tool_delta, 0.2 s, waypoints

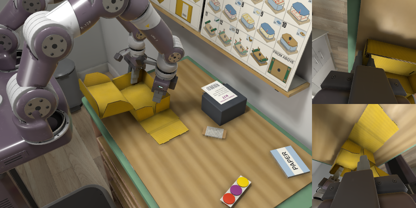R -38 703 814, -25 96 14, -24 8 -97, 0. L -144 775 1028, -21 98 -5, 52 7 -85, 14. Base. Camera 814, -4 67 74, 100 6 0

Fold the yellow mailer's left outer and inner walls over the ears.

R533521491494506483501 L501501505502499499491 B500500500
